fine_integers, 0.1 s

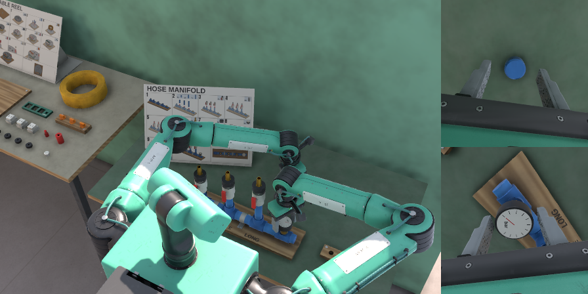R 472 -96 101, 0 0 -100, -88 48 0, 62. L 697 -40 55, 18 -12 -98, -57 -82 -1, 65. Base. Camera -440 -440 1443, 59 37 -71, 49 -87 -5
47173,-9615,10083,-15984,27026,5,6213,69698,-3996,5512,29250,-9230,3209,6509,0,0,0

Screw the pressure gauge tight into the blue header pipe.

47191,-9623,10093,-16006,27017,18,4513,69665,-4002,5559,29254,-9233,3212,6509,-8,-7,1
